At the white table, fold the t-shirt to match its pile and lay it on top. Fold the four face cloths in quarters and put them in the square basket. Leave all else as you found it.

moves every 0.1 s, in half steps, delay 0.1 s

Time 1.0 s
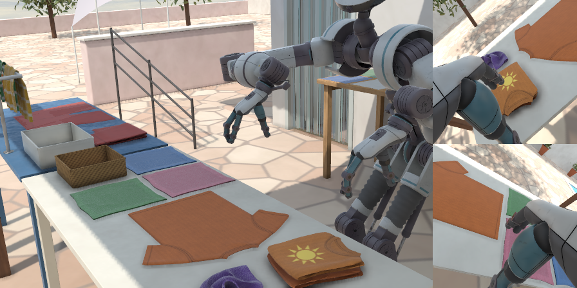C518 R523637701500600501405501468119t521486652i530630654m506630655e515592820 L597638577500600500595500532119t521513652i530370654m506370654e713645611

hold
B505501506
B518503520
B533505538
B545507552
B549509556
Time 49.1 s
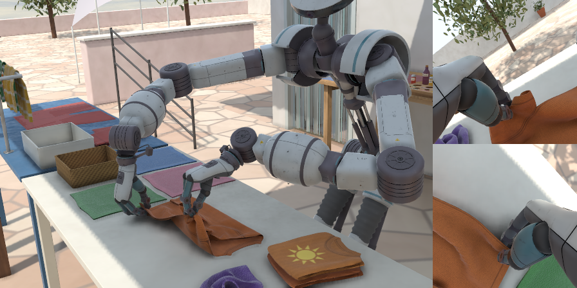C518 R431679648542582539441558444000t521549654i530570655m506566655e456591748 L474658595469593479577538551000t521454654i530436655m506439653e611625560

Rt500507499i500494499m500494499
Rt500503499i500492499
Rm500497498
Rt502517495i500491497m500494497
Rt503531489i499484493m501490495
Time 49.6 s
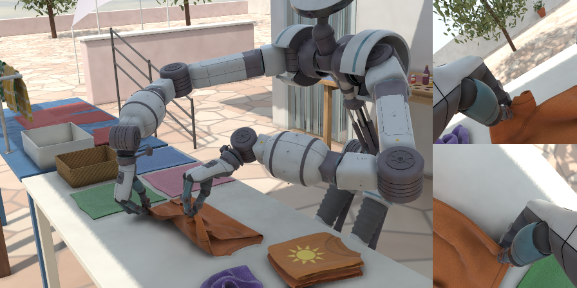C518 R431679648542582539441558444000t521547655i530565656m506563655e456591748 L474658595469593479577538551000t521454654i530436655m506439653e611625560

Rt505543481i498477488m501486493
Rt505542480i498475487m501485492
hold
Ri497476488
Rt505539481
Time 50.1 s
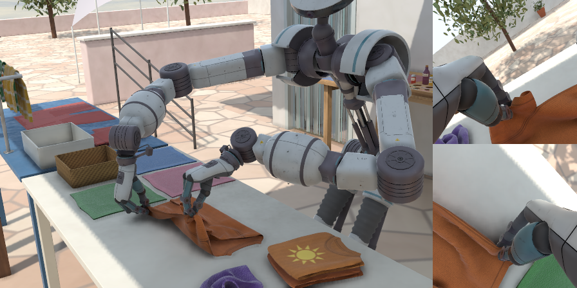C518 R431679648542582539441558444000t520552654i530566655m503562655e456591748 L474658595469593479577538551000t521454654i530436655m506439653e611625560

hold
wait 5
R499498503496502506500
R499494507489502511500
R499490509486502514500 L503498501
R500488511485504515500 L503498503498502501500
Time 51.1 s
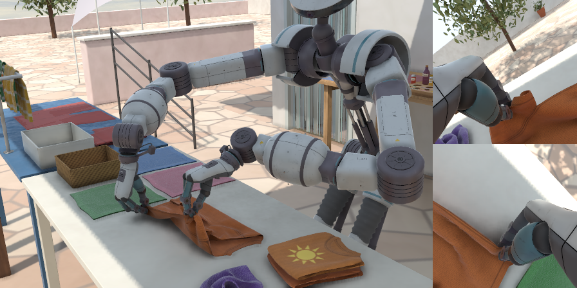C518 R430678649535588533435548441000t520552654i530566655m503562655e456590754 L474657595468593479577538551000t521454654i530436655m506439653e612625560

R500488511484504518500 L503500503497502503500
R502490510482504520500e500490556 L506502504
R505492511481504521500e502492556 L506502504499502503500
R504490514479504522500e504496561 L508502503497502503500
R504490516480504524500 L511502506497502503500
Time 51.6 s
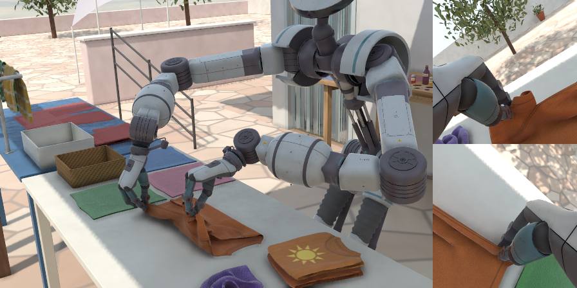C518 R430676651519597517426526438000t520552654i530566655m503562655e456588770 L475658595466591478577541549000t521454654i530436655m506439653e614626560

R509492516480504524500 L515504509496504506500
R511492517478504524500 L519504509495504509500
R514494518478506526500 L522510512495504509500
R514496518477506527500 L524512516495506509500
R515498520477504529500e517526551 L526512515495506509500e532502500
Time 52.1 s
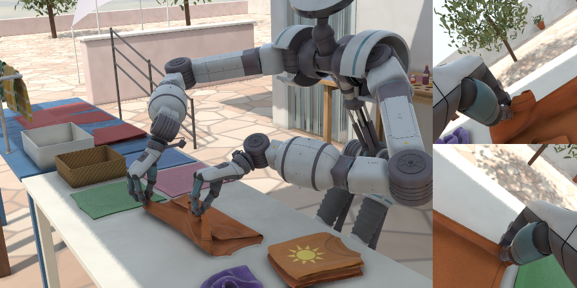C518 R432674655495600496421494439000t520552654i530566655m503562655e460592786 L480659599458588476576548544000t521454654i530436655m506439653e621628560

R517504521479504528500 L528516516495506509500
R518506518479504528500 L527518517496506510500
R518512518481504527500 L529528518495506509500
R518512518481502527500 L529528518495506509500
R518514516481502527500e523544529 L529528518496508510500
